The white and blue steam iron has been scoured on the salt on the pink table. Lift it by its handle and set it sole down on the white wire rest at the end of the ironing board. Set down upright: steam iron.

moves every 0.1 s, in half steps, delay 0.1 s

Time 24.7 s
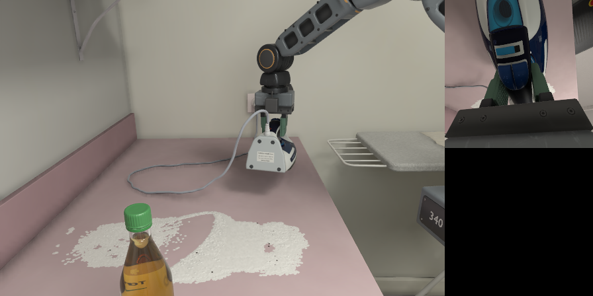C519 R536564466500600500594500467037e588475411

R587492571501490498500
R586494568502490501500
R586492568502490501500
R588490567503490499500
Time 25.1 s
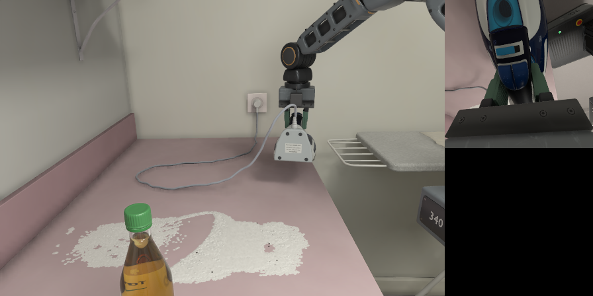C519 R554564481500600500597500475037e595476418

R590492568503490499500
R589492566503490499500
R590492564500490500500
R593492563500490500500
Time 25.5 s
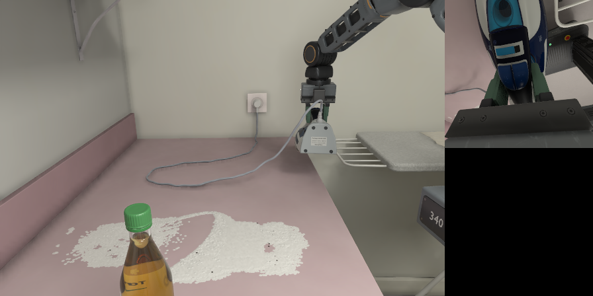C519 R572564495500600500598500483037e603478425

R593492561503492499500
R592494560503494499500
R586502558503496499500
R582514552502496501500
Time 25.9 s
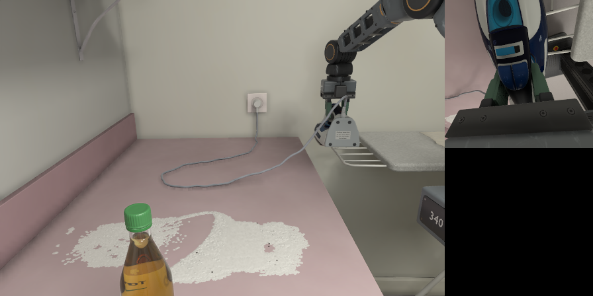C519 R592564509500600500599500489037e611484432

R570524544
R553528532
R536522522
R521512512
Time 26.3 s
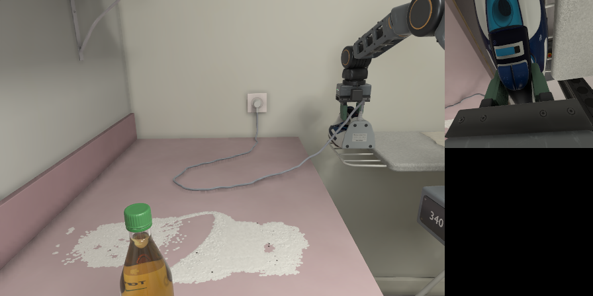C519 R607570518500600499600500491037e617493439

R511500505
hold
hold
hold
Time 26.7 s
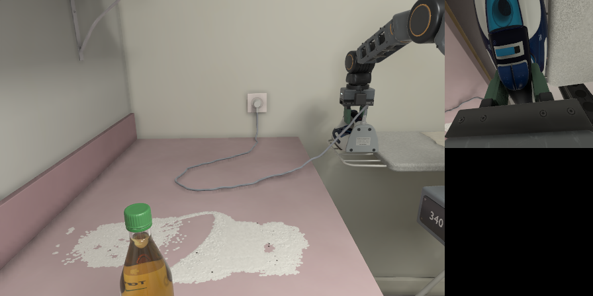C519 R610573520500600500600500491037e618495440

hold
hold
R498492499
hold
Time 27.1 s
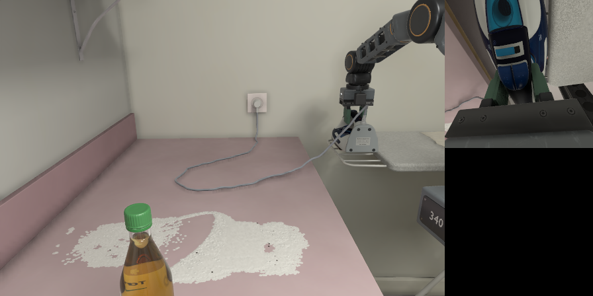C519 R610573520500600500600500491037e618495440

R498492499
hold
hold
R500494500
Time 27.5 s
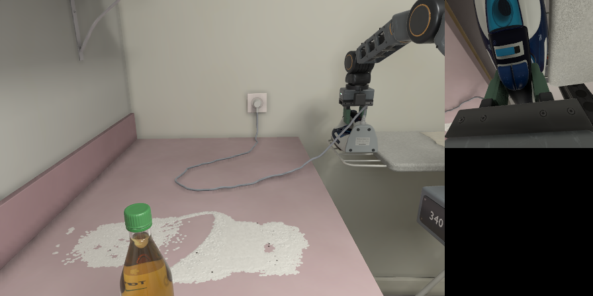C519 R609573520500600500600500491037e618495440

R500498500
R499502502
R499502502
R499502502
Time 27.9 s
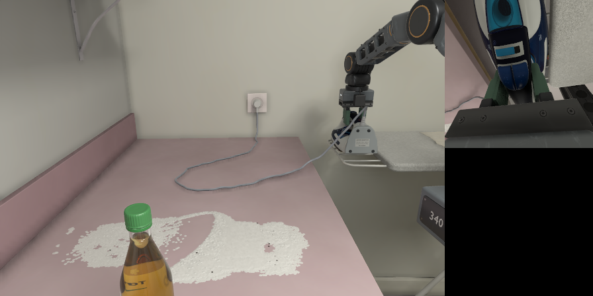C519 R609574520500600500600500491037e618496441

R499502502
R500504500
R500504500
R500504500
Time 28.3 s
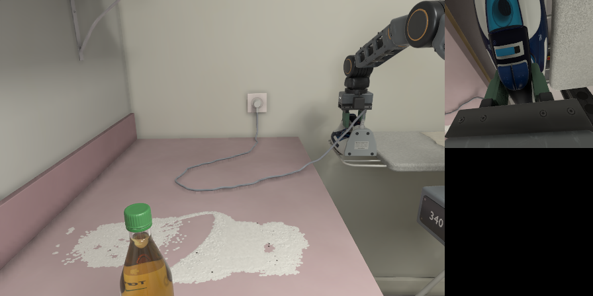C519 R609576521500600500600500491037e618498441

R500502500
R500502500
R501502498
R501504498
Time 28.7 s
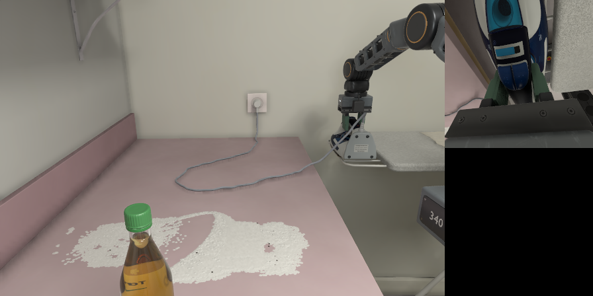C519 R609579521500600500600500491037e618499442

R500506500
R500506500
R500492500
hold
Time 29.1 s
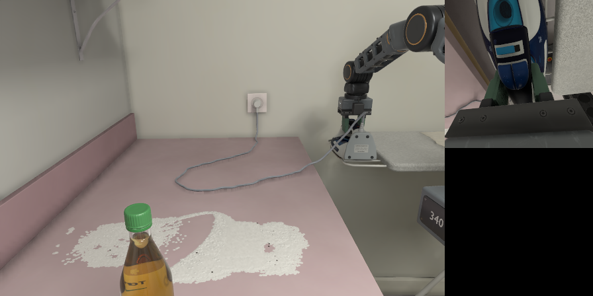C519 R609580521500600500600500491037e618500442

hold
hold
hold
hold
